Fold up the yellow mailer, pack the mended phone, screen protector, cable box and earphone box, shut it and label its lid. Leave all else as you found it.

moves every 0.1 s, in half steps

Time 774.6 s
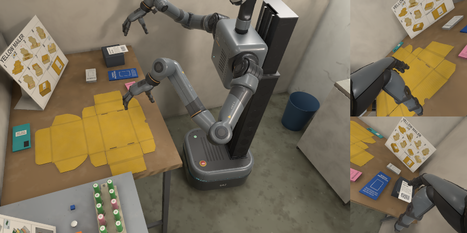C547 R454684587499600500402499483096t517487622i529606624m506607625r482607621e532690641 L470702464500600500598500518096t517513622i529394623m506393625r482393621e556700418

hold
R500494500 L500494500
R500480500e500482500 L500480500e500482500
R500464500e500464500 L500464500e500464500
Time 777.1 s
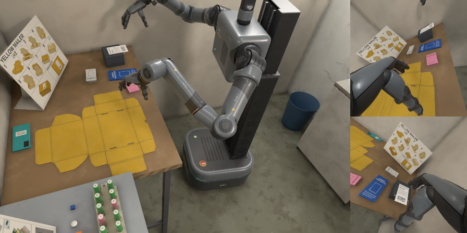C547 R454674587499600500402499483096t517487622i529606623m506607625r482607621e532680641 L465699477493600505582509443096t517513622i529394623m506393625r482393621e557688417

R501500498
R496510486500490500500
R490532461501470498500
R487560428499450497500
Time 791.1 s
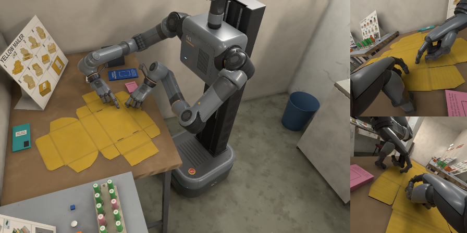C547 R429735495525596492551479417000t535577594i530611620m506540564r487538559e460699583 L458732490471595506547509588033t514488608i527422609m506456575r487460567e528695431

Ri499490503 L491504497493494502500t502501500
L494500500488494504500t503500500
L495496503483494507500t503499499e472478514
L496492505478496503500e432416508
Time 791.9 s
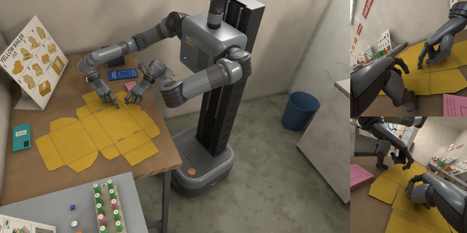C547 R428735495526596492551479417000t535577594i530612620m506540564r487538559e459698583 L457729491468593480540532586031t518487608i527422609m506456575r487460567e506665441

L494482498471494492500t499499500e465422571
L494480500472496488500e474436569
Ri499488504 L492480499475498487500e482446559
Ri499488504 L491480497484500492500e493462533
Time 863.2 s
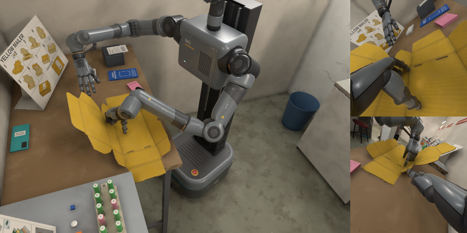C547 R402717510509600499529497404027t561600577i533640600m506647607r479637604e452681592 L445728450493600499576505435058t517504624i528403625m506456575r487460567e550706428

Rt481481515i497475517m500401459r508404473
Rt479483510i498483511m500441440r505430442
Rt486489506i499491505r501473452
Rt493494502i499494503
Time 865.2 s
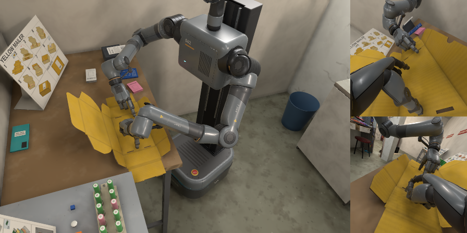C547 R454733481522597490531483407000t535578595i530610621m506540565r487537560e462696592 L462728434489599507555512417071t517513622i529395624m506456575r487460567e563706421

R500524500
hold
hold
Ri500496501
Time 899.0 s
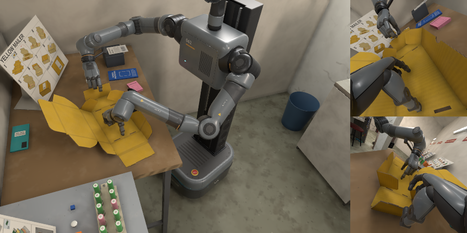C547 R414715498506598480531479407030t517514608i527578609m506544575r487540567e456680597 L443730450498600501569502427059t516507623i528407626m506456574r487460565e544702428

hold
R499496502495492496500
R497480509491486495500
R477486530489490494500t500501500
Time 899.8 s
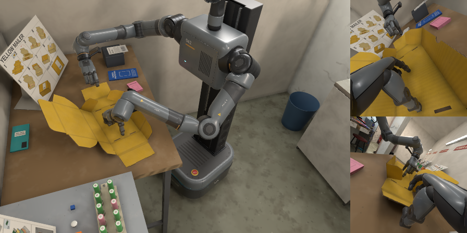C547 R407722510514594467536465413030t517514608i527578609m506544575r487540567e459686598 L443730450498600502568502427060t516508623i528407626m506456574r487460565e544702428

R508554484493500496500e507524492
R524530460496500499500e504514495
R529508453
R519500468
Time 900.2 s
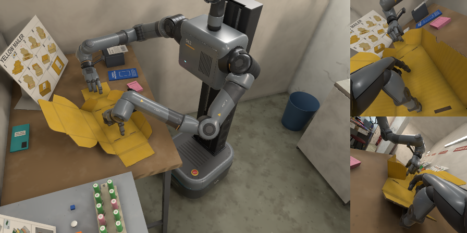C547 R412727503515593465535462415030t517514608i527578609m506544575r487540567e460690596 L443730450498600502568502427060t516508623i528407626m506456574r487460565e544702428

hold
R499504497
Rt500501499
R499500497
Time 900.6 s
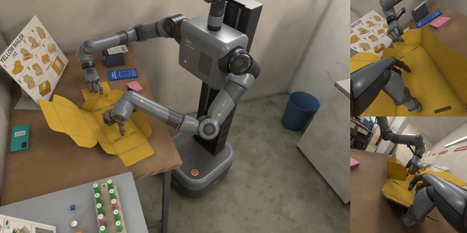C547 R413727502514593465535462414030t517514608i527578609m506544575r487540567e460690596 L443730450498600502568502427060t516508623i528407626m506456574r487460565e544702428

R506482487499498502500
R514462477501498504500
R519450470506496506500
R522446465511496510500
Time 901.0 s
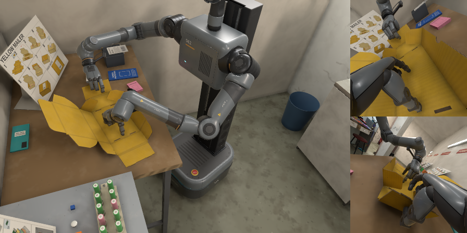C547 R416719498512594467538465414029t517515608i527578609m506544575r487540567e459688596 L443730450498600502568502427060t516508623i528407626m506456574r487460565e544702428

R527448457515496511500
R531454451517496512500
R536464445519496513500
R538474439520498511500
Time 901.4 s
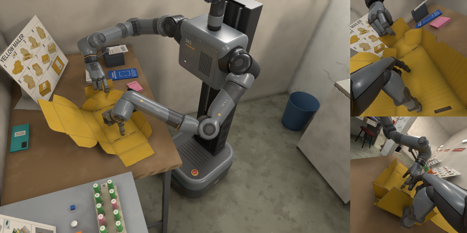C547 R422709489503598480544480412031t517514608i527578609m506544575r487541568e452680593 L443730450498600502568502427060t516508623i528407626m506456574r487460565e544702428

R538486439520498509500t501501500r500499499
R534498442518500508500r500499498 L500522500
R529506451515500505500
R519510468509500503500t501502499
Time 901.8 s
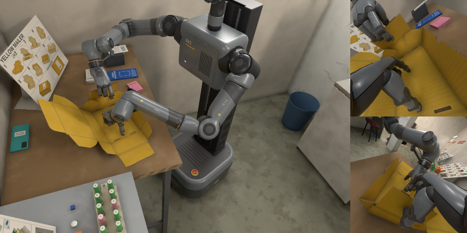C547 R430706477496600495546498411031t516513608i527578609m506544575r487541567e445677583 L443730450498600502568502427060t516508623i528407626m506456574r487460565e544702428

R487508513497500497500t502502499
R457510559484500490500
R442524584479500487500t502502499r500499499e540500569
R442538584479498487500
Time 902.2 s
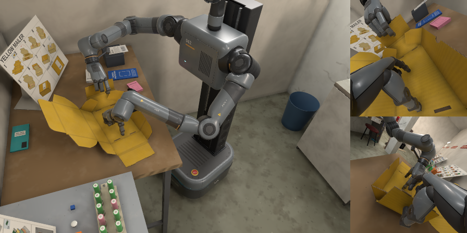C547 R423709489501599485546486412029t518516608i527578609m506544575r487540566e449677591 L443730450498600501569502427059t516507623i528406626m506456574r487460565e544702428

R446536571
R455524559497502497500t499499500r500500501
R471486535497508495500
R487452513497514490500
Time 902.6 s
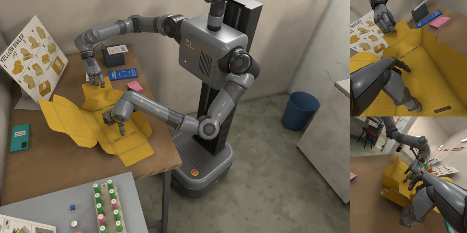C547 R416709499505598480542480412029t518516608i527578609m506544575r487540566e454678597 L443730450498600502568502427060t516508623i528407626m506456574r487460565e544702428

R493450508495524484500
R491466514493534478500
R488482523489538477500t500499500e534496537
R486492529489538477500
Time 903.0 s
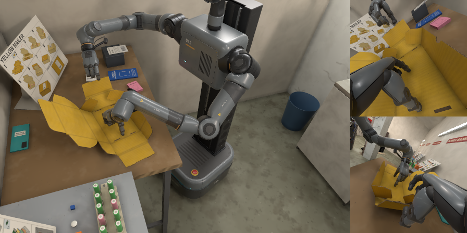C547 R415701503513595471515469406029t518515608i527578609m506544575r487540566e459676603 L443730450498600502568502427059t516507623i528406626m506456574r487460565e544702428

R485500531489538475500
R487504532489538477500
R487506533491538478500
R489506532490534480500
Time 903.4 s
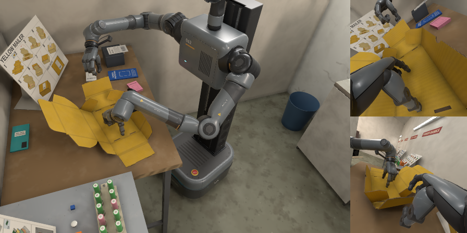C547 R413701510519589459482462409029t518515608i527578609m506544575r487540566e469678610 L443730450498600502568502427059t516507623i528406626m506456574r487460565e544702428

R491504520494522487500
hold
hold
hold
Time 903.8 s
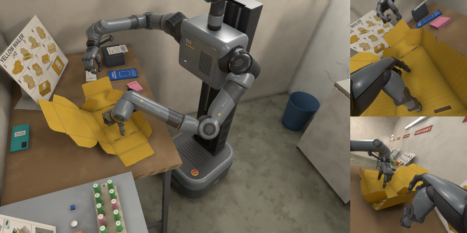C547 R412701511519588456475461411029t518515608i527578609m506544575r487540566e473679613 L443730450498600502568502427059t516507623i528406626m506456574r487460565e544702428

hold
Rt500498503i500503505m500500504
Rt499492511i501512513m500505521
Rt499482515i502522514m500527542
Rt500476510i502523508m500552543
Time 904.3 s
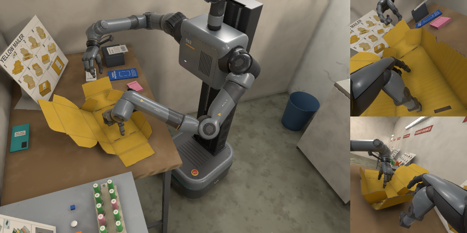C547 R412701511519588456475461411060t516501622i528597624m506558610r487540566e473679613 L443730450498600502568502427059t516507623i528406626m506456574r487460565e544702428

Ri501513501m500551525
Rm500536506
Rt500497499i500501500m500518499
hold
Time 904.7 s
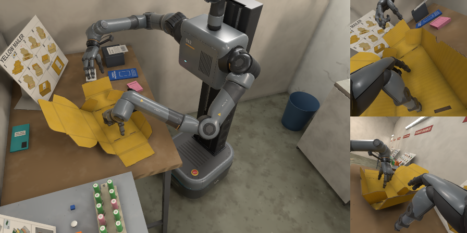C547 R412701511519588456475461411096t517488622i529606623m506606625r487540566e473679613 L443730450498600502568502427059t516507623i528406626m506456574r487460565e544702428

Rm500503500
Rt500499500
hold
hold
R510476476507494504500t500503501i499493501m500497500 L500496500
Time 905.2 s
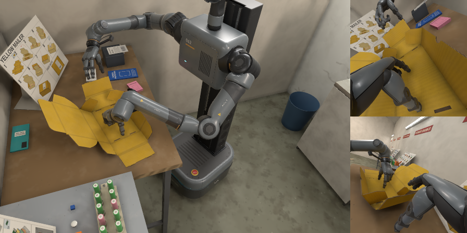C547 R413701511519588456476461411096t517487622i529606624m506607625r487540566e473679613 L443730450499600502569502427059t516507623i528406626m506456574r487460565e544702428

R525454451514486509500t500508502i499488501m500492500 L500468500503498499500
R539462429517484512500t500513502i499486501m500488500e449436483 L500442500t500498501
R550484414517484512500t500511501i499488500m500488500 L505434497502496501500t500501500i500499500m500500501r500500502
R557496407517484512500t500511500i499488500m500488500 L509436492502496501500t500501500
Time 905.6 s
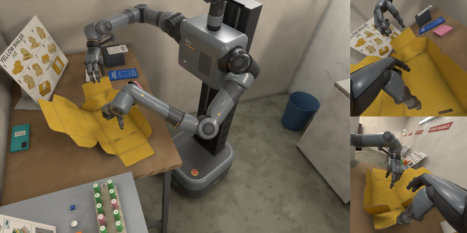C547 R421695495516594471490472405074t517500624i527588625m506593625r487540566e462667609 L443718450499600503570503429058t516504624i528404625m506456575r487460566e543699426

R555502407517484512500t500510500i500496500m500488500 L510440489504498501500i500499500r500500501
R554502411516486514500t500510500i500495500m500490500e441480438 L519446481504498501500
R554502411514486513500t500503500m500499500e443518430 L528454474503498499500
R555514413514484513500t500512499i499490499m500496499r500501498e444536416 L535462465503496499500
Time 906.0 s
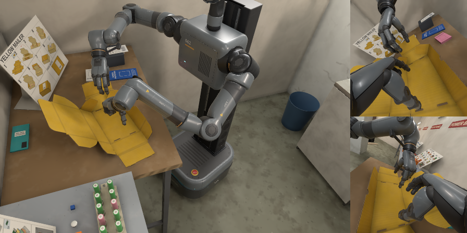C547 R431695478510598483502483401057t517510624i527582625m506583625r487540566e449662596 L447708446498600505571505430058t516505624i528403625m506456575r487460567e544697423

R550530420514484513500t500501500i500499500m500498500r500501500 L539470460
R534560444515484511500t500502500i500499500m500497500 L542480457504498499500
R518588472515486511500t500498500i500503500r500500501 L543484455504498499500
R507602492508490507500 L543492455503498499500
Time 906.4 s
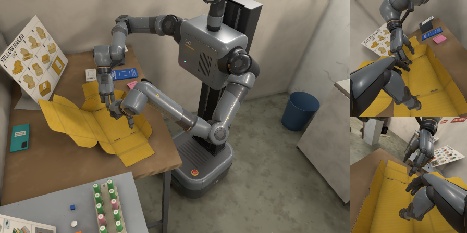C547 R438707467502600497514496401051t517513624i527580625m506581624r487541566e442671581 L456702437498600508573507432058t516505624i528403625m506456575r487460567e551698419

R502602501503496503500 L541498455502498501500e532510492
R501590503499500502500 L538510452502498501500
R502576501 L534520450503498499500
R503558499 L530530449503496499500
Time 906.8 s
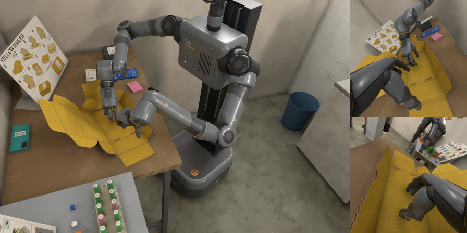C547 R438727467501600498516498401051t517513624i527581624m506581624r487541566e444679580 L464704426497600509574508433058t516505624i528403625m506456575r487460567e559700417

R502540501 L525538451504496499500
R502530513 L522540453
R500530523501496498500 L517540455503498499500
R497530533499494497500 L505526472
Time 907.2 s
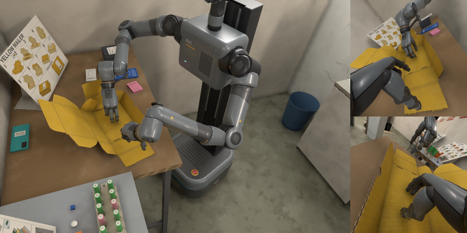C547 R439729468499600498518498402045t516519622i527581624m506581624r487541566e445679581 L471713415497599512576510435058t516505624i528403625m506456575r487460567e565702416

R498528537499494497500t501495501 L499510491
R500528536t501489502
R502528530499496496500t501484502
R500526519t502479502
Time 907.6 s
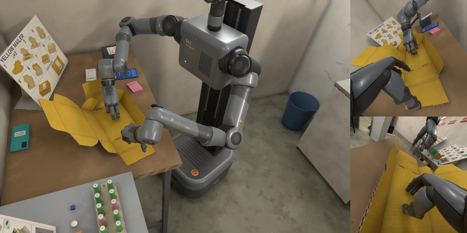C547 R439729473499600497521497402038t516527621i527581624m506581624r487541566e446676585 L471713415497599512576510435058t516505624i528403625m506456575r487460567e565702416

R499528508t502476502
R499528504t501475502
Rt501475501
Rt501474501
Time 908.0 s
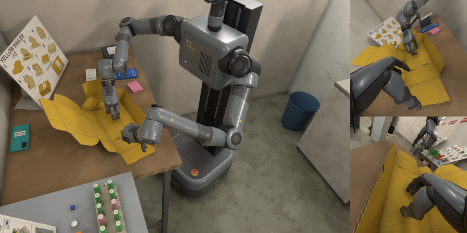C547 R439729472500600497521497402044t518520622i527581624m506581624r487541566e445677585 L471713415497599512576510435058t516505624i528403625m506456575r487460567e565702416

Rt500474500 L496500501
Rt500475500
Rt499478499
Rt499483499 L494502500
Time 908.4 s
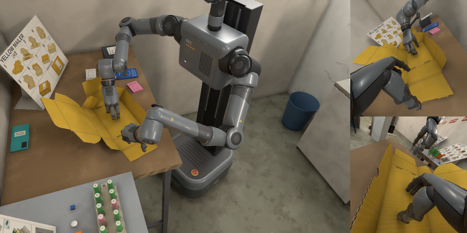C547 R439729472500600499521499402061t518503624i527581624m506581624r487541566e445676584 L471713415497599512575510435058t516505624i528403625m506456575r487460567e565702416

Rt499488499 L491502501
Rt499493499i500499500m500499500 L491502501
Rt499515501i499493500m500494499r500500498
Rt500529499i499487499m500488498r500500497
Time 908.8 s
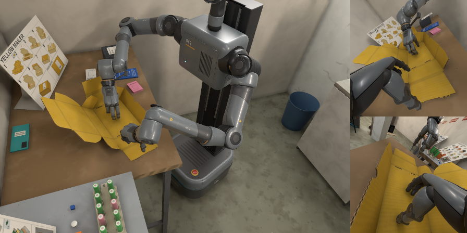C547 R439729473500600499521499402060t518501624i526579624m506577624r487541565e445677584 L470713415497599512575510435058t516505624i528403625m506456575r487460567e565702416

Rt501536497i499485498m500486497
Rt501535496r500500497 Lt501500500
R499528497t501534494m500497499r500500497 Lt517490502i501493498m500500506r500500501
R501528492t501535492 L498504493t545466496i502481493m500489531r500501515
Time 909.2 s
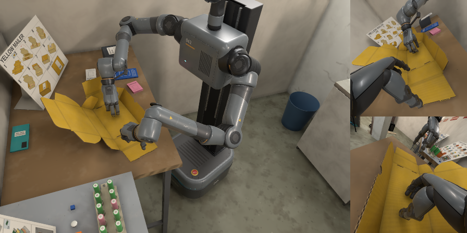C547 R438729475499600501520501402036t518513624i525565622m506566621r487541562e446676585 L469713416497599511575510435057t521503624i528402625m506457577r487460567e564702416

R501528490t502533492r500500497 Lt557439479i504464480m500446549r499474547
Rt502525493 L497504495t538421460i504464476m500403526r494423545
Rt502511497r500501497 Lt501426455i503477482m500405492r492403515
Rt500500501i501506503 Lt482452470r493428487
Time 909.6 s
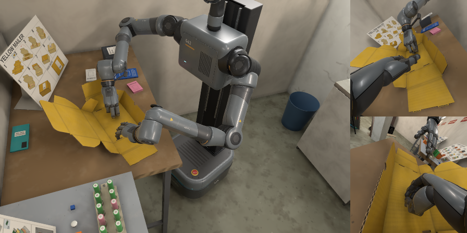C547 R439730473501600497521497402001t519544617i525559620m506564620r487541558e446677585 L470713415497599512576510435036t575411581i533360600m506357611r480376614e565702416

R498518506r500501498 L496500501t484480488i500497496m500489492
R498518506r500501499 L493502502t489495500i500502501m500509507r499491492
Rr500501499 Lt492505509i499512510m500555521r502522512
Lt488513515i498519516m500596495r507576511
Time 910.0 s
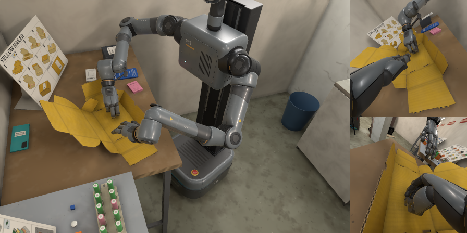C547 R439730473501600496521496402002t519544617i525559620m506565620r486543557e446677585 L470713415497599512576510435009t558403581i532367606m506388625r480376613e565702416

Lt481519515i497522516m500591454r508598473
Lt481514509m500549441r505569445
Lt485511505i499509505m500511462r501525448
Lt493506502i499507503
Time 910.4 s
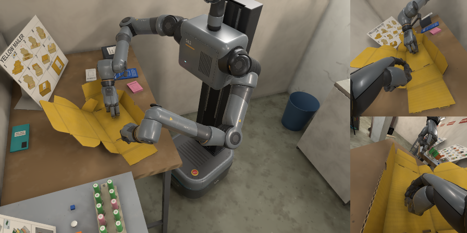C547 R439730473501600496521496402002t519544617i525560620m506565621r486543557e446677586 L470713415497599512576510435000t537421594i530386619m506460567r487463563e565702416

Lt497503501m500500496
R498514506t500496501i501508503m500503501 L498504493t499500499r500500498
R498494506t499489504i501511504m500506503 L496516469494500500500t499500500
R500472500t499484505i501514504m500508503 L494526443490502499500
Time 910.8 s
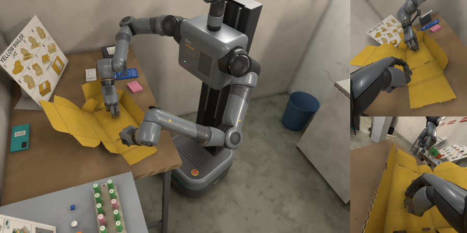C547 R438729474501600497521497402015t518537620i525568623m506569623r486543557e446676586 L469715411497600509575508435000t535422594i530390620m506460565r487463559e565701416

R504472476502502501500t498483505i501507503m500503503r500498510 L492532432488502498500
R507486456t499483503i501506501m500506502 L490532431490500499500
R505508466t499484501i501509500m500509500 L474530439494500500500
R502524488i501508500m500508500 L453526446497500501500
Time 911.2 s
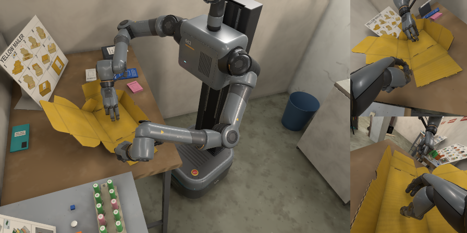C547 R440728467501600498520498402046t517516624i526578625m506578625r487541566e444678580 L465722396498600504575504434000t535422594i530390620m506460565r487463559e560696413

R500530500 L441528457504500506500
R499530504 L439534473512500508500
R498530506500502500500 L449546508520500511500
L464548538523498512500
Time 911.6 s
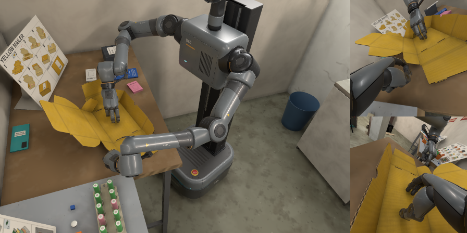C547 R440729467500600498519498402050t517514623i527581625m506581625r487541566e444680580 L453730395492599515574516435000t535422594i530390620m506460565r487463559e547690415

Rt500498501 L490522543518498510500
L514488532507500511500
Rt499497501 L525472527502500513500
L521472530499500515500
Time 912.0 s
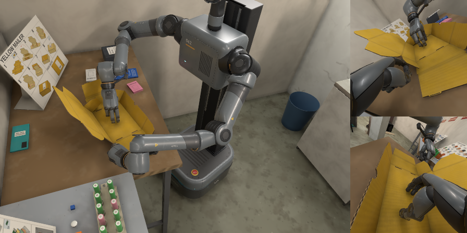C547 R439729467499600499519499402050t517514623i527581625m506581625r487541566e444680579 L456727403483596520573526436000t535422594i529391621m506460565r487463559e554698418

L512476540497496516500i500499500
L505478548497490516500
Rt499497501 L500484557497482516500
Rt499496501m500501500 L495488559495474513500
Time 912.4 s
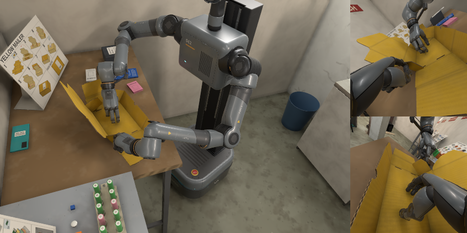C547 R440729467500600499519499402051t517514623i527581625m506581625r487541566e444680579 L458723413470594514576533444000t535422594i529391621m506460565r487463559e565708422

L491494550496472507500i500498499
L489498539496476501500
L489500532496480499500i500497499
R498530506 L488502530496480499500i500496499
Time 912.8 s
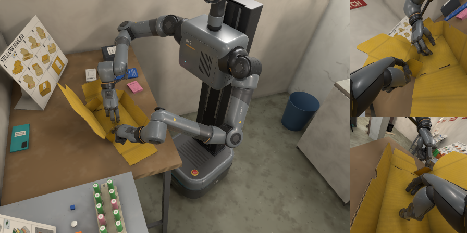C547 R440729467500600499519499402051t517514624i527581625m506582625r487541566e444680579 L457721420466594505584532456000t535422594i529391621m506460565r487463559e571714429

L485504525494480498500
Rt499495501 L484506522495480496500i500498499
Rt499495500 L482506523495480496500
L482508523495480496500
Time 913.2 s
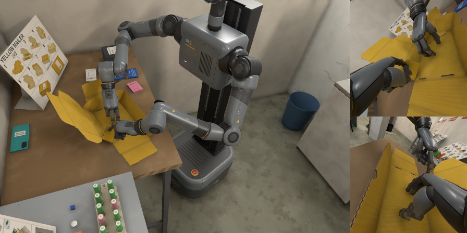C547 R440729467499600499519499402051t517513624i527581625m506582625r487541566e444680579 L454722426468595496591529470000t535422594i530389620m506460565r487463559e570717434

L476512526492474497500
L472516526491468495500
Rt499495501 L471518524491468495500i500500499
Rm500499500 L475518517491474495500i500501500
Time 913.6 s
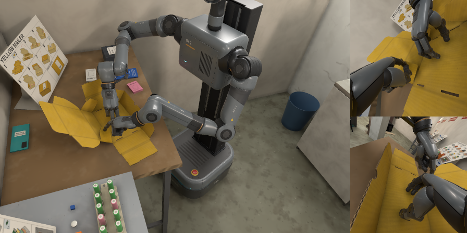C547 R440729467499600499519499402051t517513624i527581625m506582625r487541566e444680579 L449724431473595484596525490000t535422594i530389620m506460565r487463559e566720441

L495506503499498497500e502496494
Rt500494500 L515492486504522501500
Rt499493500 L522490478505528504500i500501501
Rt499493500 L517494476508524503500
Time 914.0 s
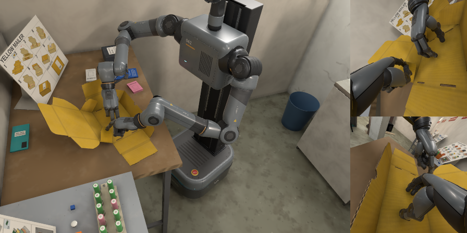C547 R440729467499600499519499402052t517513623i527581625m506581625r487541566e444680579 L452723428470595489594527478000t535422594i530389620m506460565r487463559e569719437

L512494479506522500500
L510494478506520502500
L515494474504514501500
L524496468502508501500
